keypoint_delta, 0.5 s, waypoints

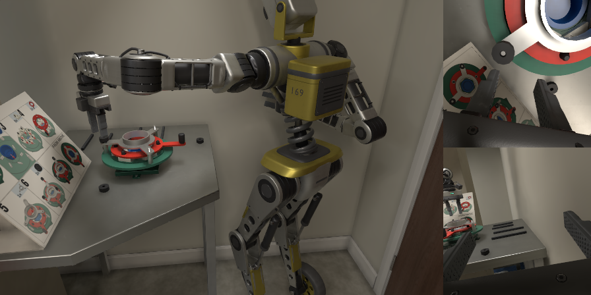R 186 376 1233, -97 -25 3, 4 -5 100, 110. L -388 365 873, -1 100 0, 76 0 -65, 44. Base. Camera 514, 0 44 90, 100 1 0

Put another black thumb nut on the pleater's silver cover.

R500500500 L523548419516500534486500464 B500500500
